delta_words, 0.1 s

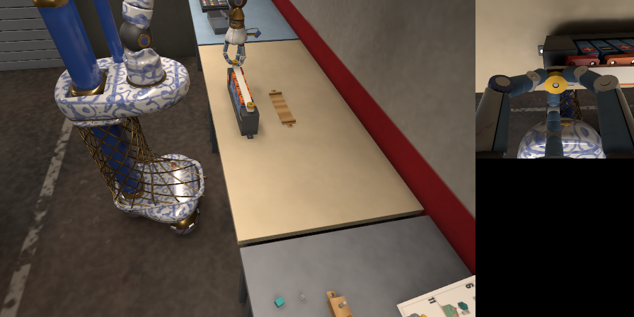R 10 615 1110, 0 100 -1, -36 -1 -93, 23, tips 0 -19 146, 18 9 146, -18 8 147. Base. Camera 1607, 2 75 66, 100 -3 0

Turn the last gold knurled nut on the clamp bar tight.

R right 2 near 2 cw 26 tipright 1 close 14t500501500i498499499m501499499 B500500500
